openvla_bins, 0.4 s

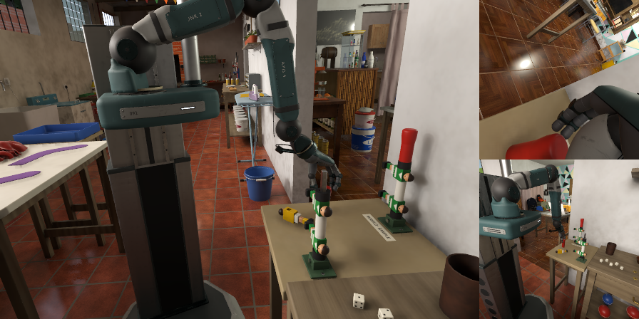R 274 93 869, 15 98 9, 92 -17 36, 48, tips 15 15 124, 21 78 125, 4 79 125. Base. Camera 467, -4 -94 -33

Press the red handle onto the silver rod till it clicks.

128 129 128 128 128 128 105 128 133 128 128 124 128 128 124 128 128 128 128
